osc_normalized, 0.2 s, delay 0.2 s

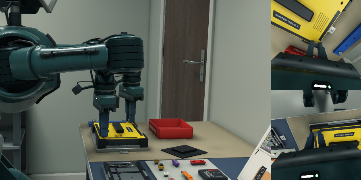R 300 -93 60, 0 0 -100, -12 99 0, 14. L 420 107 59, 0 1 -100, -29 96 1, 14. Base. Camera 160 -1318 371, 19 97 -14, 98 -19 3

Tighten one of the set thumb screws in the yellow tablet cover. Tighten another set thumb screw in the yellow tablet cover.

[0.000, -0.001, 0.000, 0.009, -0.005, -0.689, 0.85, 0.000, 0.000, 0.000, 0.006, 0.012, -0.686, 0.85, 0.000, 0.000, 0.000]
